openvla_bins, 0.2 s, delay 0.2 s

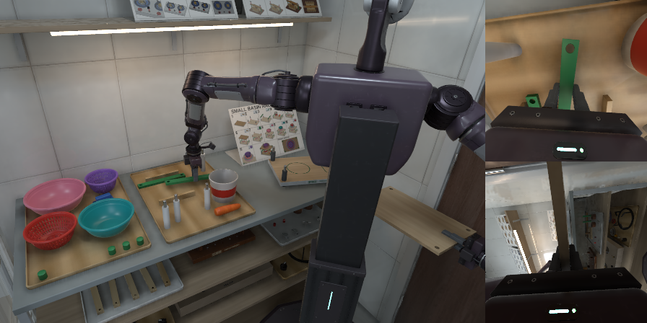R 730 267 1167, -50 -40 77, -3 90 44, 12. L -220 72 1501, -3 88 48, 33 46 -82, 25. Base. Camera 823, 2 -88 -48

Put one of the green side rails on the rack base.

128 128 128 128 128 128 0 158 104 125 129 105 116 0 128 128 128
